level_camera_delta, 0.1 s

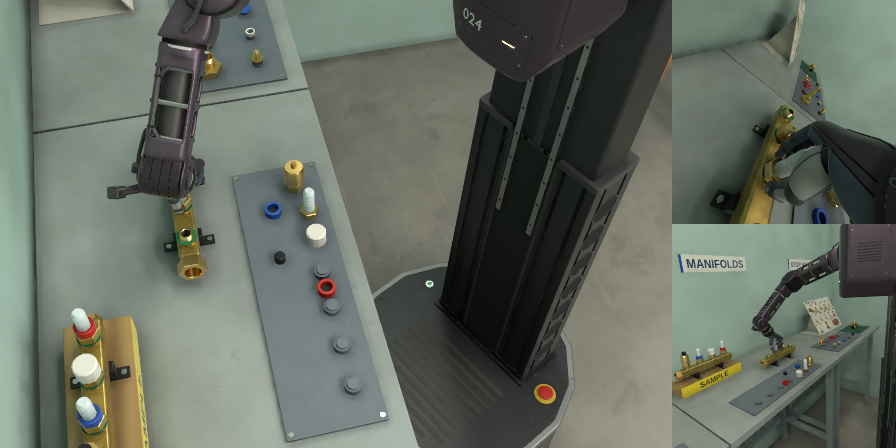R -247 1041 823, 0 100 0, -5 0 100, 27, tips 13 19 105, 20 58 106, 6 59 106, -9 35 47, -18 35 42. Base. Camera 1123, 0 80 60, 100 0 0

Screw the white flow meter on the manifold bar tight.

R498501499500465500510t500495500i500507499m500506499r500499501l500499501
